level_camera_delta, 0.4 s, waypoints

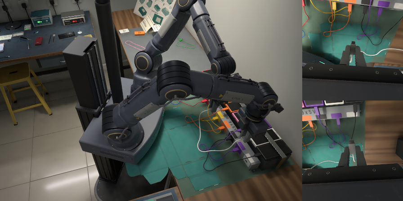R 350 761 551, 0 100 0, 30 0 -95, 15. L 255 762 707, 0 100 0, 30 0 -95, 12. Base. Camera 998, -1 71 70, 100 2 0

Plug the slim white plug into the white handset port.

R501499504500500500485 L501500504500500500488 B502493493
